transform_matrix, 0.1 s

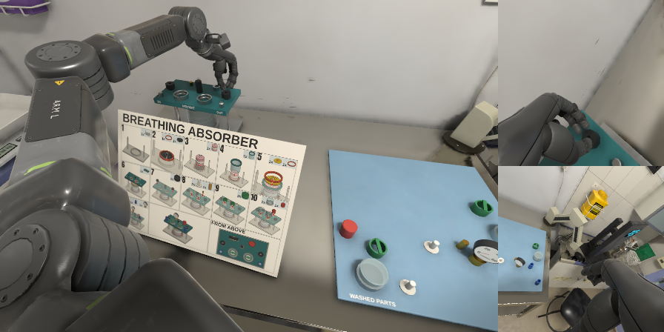R 365 -386 483, 0 0 -100, 100 0 0, 96, tips 15 -12 123, 21 106 124, 4 106 125, -13 107 122, -28 104 102. L 545 583 194, 0 0 -100, -100 -6 0, 13, tips 15 -33 124, 24 -60 125, 6 -61 126, -10 -40 66, -21 -39 60. Base. Head 41 45. Camera 53 54 550, 53 47 -71, 66 -75 0
right matrix: 0.000 1.000 -0.001 0.365 1.000 0.000 0.000 -0.386 0.000 -0.001 -1.000 0.483; gripper: 0.096; thumb: 0.015 -0.012 0.123; index: 0.021 0.106 0.124; middle: 0.004 0.106 0.125; ring: -0.013 0.107 0.122; little: -0.028 0.104 0.102
left matrix: 0.058 -0.998 0.000 0.545 -0.998 -0.058 0.001 0.583 -0.001 0.000 -1.000 0.194; gripper: 0.013; thumb: 0.015 -0.033 0.124; index: 0.024 -0.060 0.125; middle: 0.006 -0.061 0.126; ring: -0.010 -0.040 0.066; little: -0.021 -0.039 0.060
base: 0.000 0.000 0.000
head: 0.720 0.787

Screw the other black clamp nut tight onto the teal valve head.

right matrix: 0.000 1.000 0.000 0.365 1.000 0.000 0.001 -0.386 0.001 0.000 -1.000 0.483
left matrix: 0.059 -0.998 0.000 0.545 -0.998 -0.059 0.002 0.577 -0.002 0.000 -1.000 0.195; gripper: 0.012; index: 0.024 -0.061 0.125; middle: 0.006 -0.060 0.125; ring: -0.010 -0.041 0.066; little: -0.021 -0.040 0.060
base: 0.000 0.000 0.001
